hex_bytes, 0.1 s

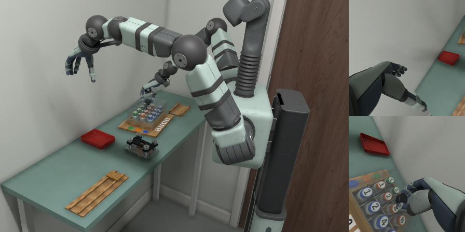R -77 696 1544, -1 100 0, -99 -1 12, 20, tips 12 22 104, 20 55 105, 5 55 105, -9 36 47. L -269 403 1056, 1 100 0, 78 0 -63, 81, tips 13 10 103, 18 -89 104, 3 -89 105, -11 -90 102. Base. Camera 825, 3 45 89, 100 -8 0

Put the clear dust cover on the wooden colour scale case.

80780681C800800800EF380C7FF800800800800800800800800800800800800800800800800000800800800800800800800800800800800800800800800
